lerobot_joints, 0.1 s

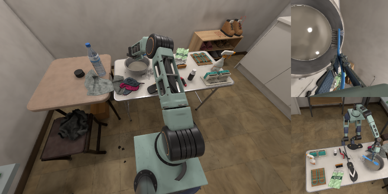R joints 1 64 20 65 83 -37 -15, 857 19 157, 73 -32 -61, 68 21 70, 9. Torso joints 305. Base. Camera -10 124 729, 55 -9 -83, -16 -99 0
{"j1.pos": 0.8, "j2.pos": 64.3, "j3.pos": 20.5, "j4.pos": 65.4, "j5.pos": 83.3, "j6.pos": -36.7, "j7.pos": -15.2, "grip.pos": 6, "t1.pos": 305.4, "forward.pos": 0.0, "left.pos": 0.0, "turn_left.pos": 0.0}

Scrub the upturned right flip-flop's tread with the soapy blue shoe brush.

{"j1.pos": 1.0, "j2.pos": 56.3, "j3.pos": 18.9, "j4.pos": 76.1, "j5.pos": 77.2, "j6.pos": -36.3, "j7.pos": -7.4, "grip.pos": 0, "t1.pos": 305.4, "forward.pos": 0.0, "left.pos": 0.0, "turn_left.pos": 0.0}
